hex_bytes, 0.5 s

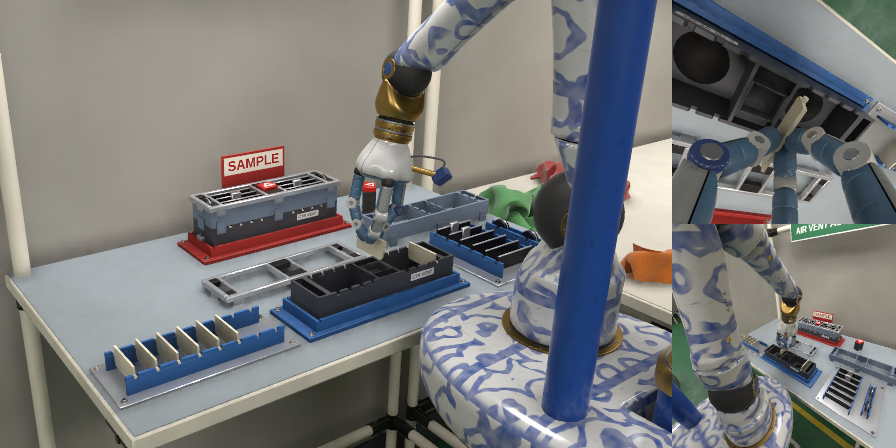R 62 444 1096, -18 97 -13, -78 -22 -58, 2, tips 0 -11 147, 8 5 147, -6 4 148. Base. Camera 563, 1 37 93, 100 -2 0

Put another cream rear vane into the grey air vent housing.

8035CE89B7B07F57FDFFF800800800800800800800800800800800800
